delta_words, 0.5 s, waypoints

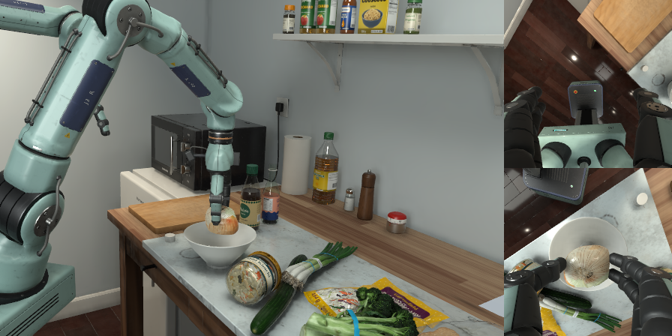R -69 406 1188, 0 100 0, 2 0 100, 71, tips 0 -48 176, 15 45 178, -15 46 178. L -494 241 1383, 0 100 0, 98 0 -20, 152, tips 0 92 177, 15 -91 178, -15 -91 178. Camera 554, 1 24 97, 100 -5 0

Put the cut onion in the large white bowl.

R down 59 away 2 tipaway 0 close 15t500516498i500489499m500486498 L right 0
